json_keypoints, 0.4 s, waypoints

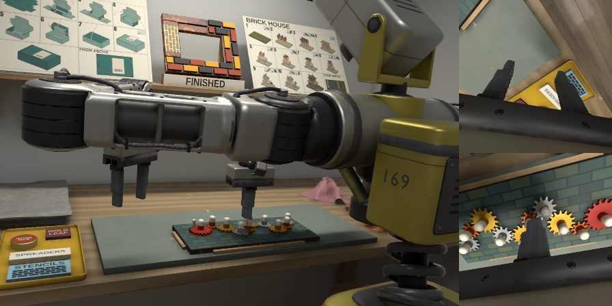R 363 72 83, 0 0 -100, 4 100 0, 0. L 339 369 150, 0 1 -100, -58 81 0, 60. Base. Camera -444 549 404, 87 -45 -18, -44 -89 9
{"right": {"points": [363.5, 72.3, 203.1, 362.6, 61.8, 83.2, 363.4, 81.8, 83.1]}, "left": {"points": [338.7, 368.4, 269.7, 315.5, 401.4, 149.9, 362.1, 336.6, 149.6]}, "base": [0.0, 0.0, 0.000]}

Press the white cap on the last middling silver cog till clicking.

{"right": {"points": [356.6, 89.5, 181.2, 355.7, 79.1, 61.2, 356.4, 99.1, 61.2]}, "left": {"points": [339.0, 368.7, 269.4, 315.8, 401.7, 149.5, 362.4, 336.9, 149.2]}, "base": [-0.1, -0.3, 0.000]}
